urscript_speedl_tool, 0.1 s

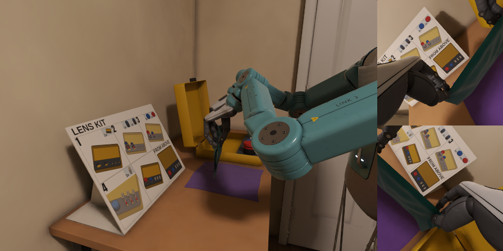R 125 236 917, 0 100 0, -100 0 0, 0, tips 17 38 122, 21 57 124, 4 45 125. L 90 237 722, 0 100 0, 94 0 -34, 0, tips 15 -34 124, 23 -45 124, 4 -46 125. Base. Camera 407, 0 24 97, 100 0 0

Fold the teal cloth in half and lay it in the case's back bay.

speedl(in_tool([0.000, 0.000, 0.000, 0.00, 0.00, 0.00]), a=5) # right
rq_move(255) # right
set_thumb([0.000, 0.000, 0.000]) # right
set_index([0.000, 0.000, 0.000]) # right
set_middle([0.000, 0.000, 0.000]) # right
speedl(in_tool([0.000, 0.000, 0.000, 0.00, 0.00, 0.00]), a=5) # left
rq_move(255) # left
set_thumb([0.000, 0.000, 0.000]) # left
set_index([0.000, 0.000, 0.000]) # left
set_middle([0.000, 0.000, 0.000]) # left
set_base([0.032, -0.281, -0.24])
